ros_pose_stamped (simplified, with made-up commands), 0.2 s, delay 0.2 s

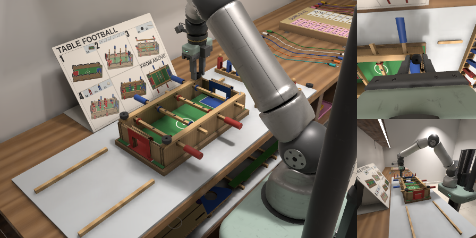R 554 -245 113, 0 0 -100, 1 -100 0, 34. Base. Camera -189 637 715, 57 -59 -57, -74 -67 -4
pose: {position: {x: 0.5538, y: -0.2449, z: 0.1134}, orientation: {x: 1.000, y: 0.006, z: 0.000, w: 0.001}}
gripper: {position: 0.0340}
base: {forward: 0.0000, left: 0.0000, turn_left: 0.000}

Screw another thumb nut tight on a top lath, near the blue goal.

pose: {position: {x: 0.5531, y: -0.2452, z: 0.1138}, orientation: {x: 0.910, y: 0.414, z: 0.000, w: 0.001}}
base: {forward: 0.0000, left: -0.0001, turn_left: 0.000}
